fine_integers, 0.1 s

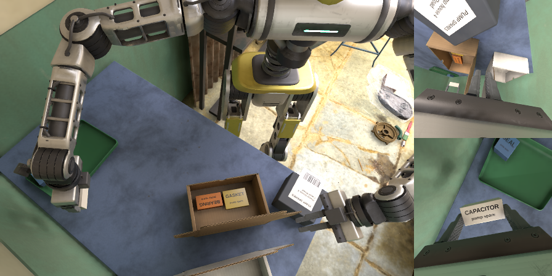R 397 -587 139, 2 -21 -98, -99 -14 0, 86. L 478 12 146, 13 -69 -71, 98 19 0, 12. Base. Camera 553 -257 802, -44 3 -90, 0 100 3
39685,-58708,13909,22540,-19663,2347,8565,47783,1186,14568,15702,18951,-6471,1245,0,0,0

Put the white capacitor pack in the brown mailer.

41464,-53528,14192,24126,-17902,2518,8512,47761,1208,14592,15699,18945,-6473,1245,9,1,2
